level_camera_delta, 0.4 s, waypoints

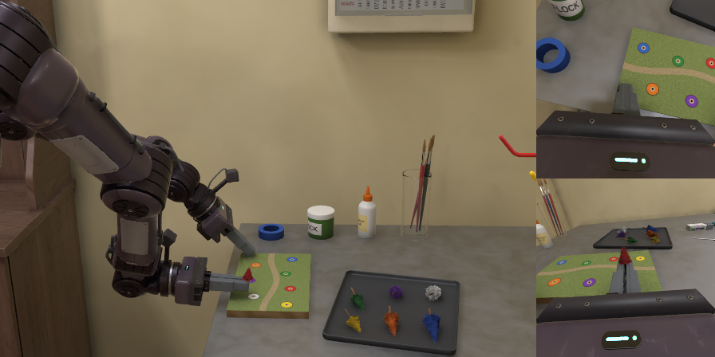R -59 627 1233, 100 10 -2, -2 0 -100, 2. L -54 637 1415, 65 76 5, 8 0 -100, 0. Camera 1468, -1 32 95, 100 2 0

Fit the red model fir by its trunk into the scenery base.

R502501500500500501503 L500500500500500501500
